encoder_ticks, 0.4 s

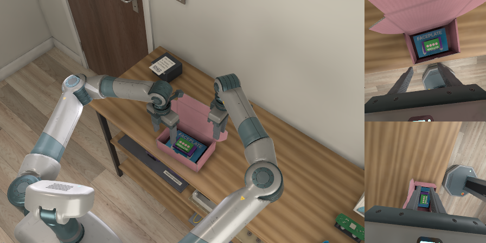R joints 111 20 -98 76 -69 96 -35, 670 -101 239, -4 1 -100, -100 0 4, 29. L joints 92 28 -78 102 95 -102 68, 585 100 157, 0 -1 -100, -12 -99 1, 83. Torso joints 605. Base. Camera -23 -432 1362, 47 34 -81, 58 -82 -1
3308,2279,938,2910,1262,3137,1651,29,3098,2365,1162,3208,3127,890,2822,83,605,0,0,2048

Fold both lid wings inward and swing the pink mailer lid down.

3271,2189,930,2718,1231,3145,1549,30,3143,2394,1205,3029,3134,807,2115,80,605,0,0,2048
